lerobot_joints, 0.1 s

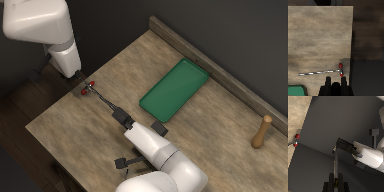R joints 5 0 0 145 95 88 100, 417 -54 1009, 0 100 2, -42 -2 91, 5. L joints 65 -22 -30 124 -11 75 -141, 396 144 1033, 0 0 -100, 0 100 0, 15. Camera 26 -536 2136, 36 37 -85, 71 -70 0
{"right_j1.pos": 4.9, "right_j2.pos": -0.1, "right_j3.pos": 0.3, "right_j4.pos": 144.6, "right_j5.pos": 95.0, "right_j6.pos": 87.9, "right_j7.pos": 100.2, "right_grip.pos": 5, "left_j1.pos": 64.7, "left_j2.pos": -21.7, "left_j3.pos": -30.4, "left_j4.pos": 124.4, "left_j5.pos": -11.2, "left_j6.pos": 74.9, "left_j7.pos": -140.7, "left_grip.pos": 16}

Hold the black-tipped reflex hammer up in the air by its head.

{"right_j1.pos": 4.9, "right_j2.pos": 0.4, "right_j3.pos": 0.4, "right_j4.pos": 144.3, "right_j5.pos": 94.9, "right_j6.pos": 88.2, "right_j7.pos": 130.7, "right_grip.pos": 0, "left_j1.pos": 64.8, "left_j2.pos": -21.7, "left_j3.pos": -30.3, "left_j4.pos": 124.4, "left_j5.pos": -11.1, "left_j6.pos": 74.9, "left_j7.pos": -140.7, "left_grip.pos": 0}
